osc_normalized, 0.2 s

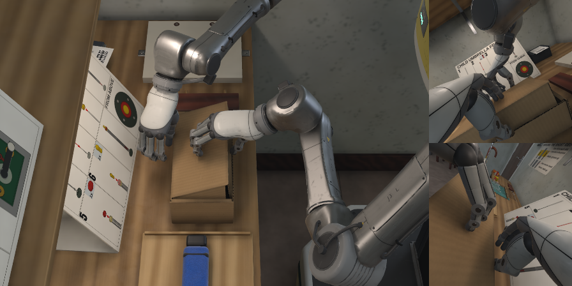R 634 -48 792, 0 0 -100, 41 91 0, 27, tips 15 29 134, 25 72 135, 7 72 136, -11 73 131. L 515 -25 833, 28 -10 -95, -96 -1 -28, 61, tips 12 -11 134, 25 -86 135, 7 -91 135, -12 -87 131. Base. Camera 500 921 1993, 1 -63 -77, -100 -1 -1

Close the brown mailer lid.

[0.000, 0.000, 0.000, 0.000, 0.000, 0.000, 0.46, 0.000, 0.000, 0.000, 0.000, 0.000, 0.000, 0.000, 0.000, 0.000, 0.000, 0.000, 0.000, -0.023, -0.015, -0.015, 0.001, 0.157, -0.001, -0.18, -0.001, 0.007, 0.000, 0.000, -0.007, 0.000, 0.000, -0.007, -0.001, 0.000, -0.007, 0.000, 0.000, 0.000, 0.000]
